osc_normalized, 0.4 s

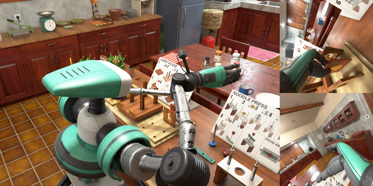R 478 -233 597, 90 38 -20, 43 -86 29, 96, tips 15 -12 123, 21 106 124, 4 106 125, -13 107 122, -28 104 102. L 651 152 129, -2 46 -89, -100 -4 0, 3, tips 15 -35 125, 24 -52 126, 6 -54 125, -10 -40 66, -21 -39 60. Base. Camera -274 -742 986, 50 70 -51, 82 -58 0

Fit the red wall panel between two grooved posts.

[0.000, 0.000, 0.000, 0.000, 0.000, 0.000, -1.00, 0.000, 0.000, 0.000, 0.000, 0.000, 0.000, 0.000, 0.000, 0.000, 0.000, 0.000, 0.000, 0.000, 0.000, 0.000, 0.002, 0.000, 0.109, 0.000, 0.000, 0.000, 1.00, 0.005, -0.035, -0.013, -0.003, 0.008, -0.002, 0.000, 0.018, -0.007, 0.000, 0.000, -0.029, 0.008, -0.003, -0.028, 0.000, 0.000, 0.000]
